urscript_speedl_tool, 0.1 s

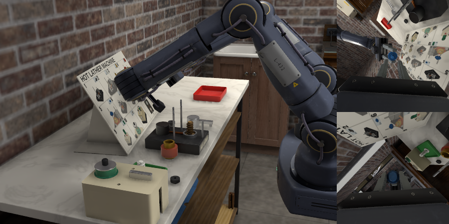R -66 322 1199, -56 17 -81, 59 77 -25, 34. L -75 306 1128, 11 23 97, -80 60 -5, 26. Base. Camera 555, -1 34 94, 100 3 0

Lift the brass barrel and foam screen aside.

speedl(in_tool([0.000, 0.000, 0.000, 0.00, 0.00, 0.00]), a=5) # right
rq_move(187) # right
speedl(in_tool([0.005, -0.002, 0.088, 0.00, 0.00, 0.00]), a=5) # left
rq_move(195) # left
set_base([0.000, 0.000, 0.00])
